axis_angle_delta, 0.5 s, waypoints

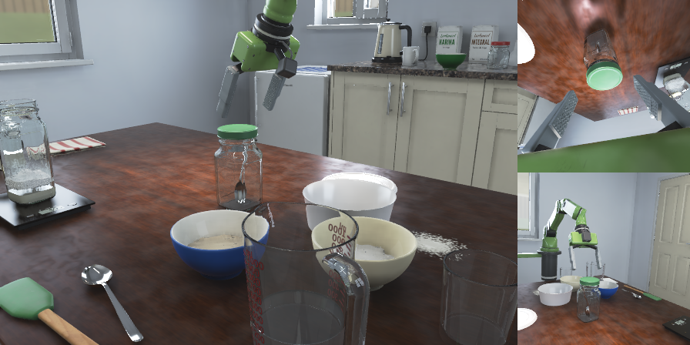R 672 -79 204, 47 -6 -88, 12 99 0, 99. Camera 94 515 336, 65 -70 -30, -74 -68 -2

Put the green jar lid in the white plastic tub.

position: 2.7 -0.2 -4.9; rotation: -0.11 -0.69 0.72 0.7; gripper: 9.2
